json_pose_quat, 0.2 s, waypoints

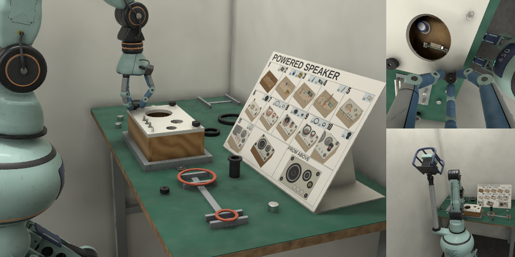R 264 48 112, -1 1 -100, -97 25 1, 27, tips 0 -22 146, 19 11 147, -19 11 146. Base. Camera -30 -1246 481, 33 89 -32, 94 -34 0
{"arm": {"position": [0.264, 0.048, 0.112], "rotation": [0.000, 0.614, -0.789, -0.004], "gripper": 0.027, "thumb": [0.000, -0.022, 0.146], "index": [0.019, 0.011, 0.147], "middle": [-0.019, 0.011, 0.146]}, "base": [0.000, 0.000, 0.000]}

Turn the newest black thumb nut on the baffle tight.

{"arm": {"rotation": [-0.003, 0.691, -0.722, -0.001], "thumb": [0.000, -0.021, 0.146]}}
